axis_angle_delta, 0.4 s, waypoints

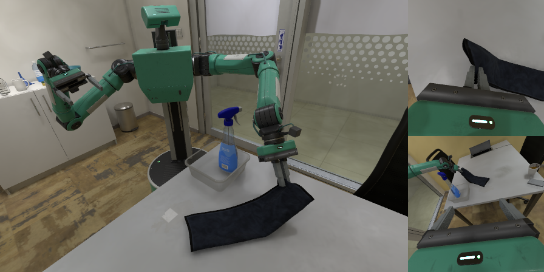R 560 -245 1102, 53 72 -44, 75 -64 -15, 110. L 866 419 872, 59 13 -80, 21 -98 0, 8. Camera 1304 172 1322, -86 2 -51, 6 100 -6

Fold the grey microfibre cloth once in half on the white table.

right position: 0.0 0.0 0.0; rotation: -0.01 -1.00 -0.05 0.1
left position: -0.6 3.7 -4.3; rotation: -0.23 0.71 0.67 0.7; gripper: 0.8
